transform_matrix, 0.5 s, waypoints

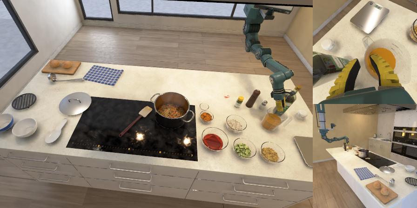R 657 168 1049, 36 44 -82, 82 -57 5, 31. Base. Camera 1558 -604 1985, -66 -8 -75, -13 99 1
matrix: 0.445 0.820 0.360 0.657 0.691 -0.570 0.444 0.168 0.570 0.051 -0.820 1.049; gripper: 0.031
base: 0.000 0.000 0.000

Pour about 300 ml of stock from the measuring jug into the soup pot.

matrix: 0.445 0.820 0.361 0.657 0.691 -0.571 0.444 0.167 0.570 0.052 -0.820 1.022; gripper: 0.030
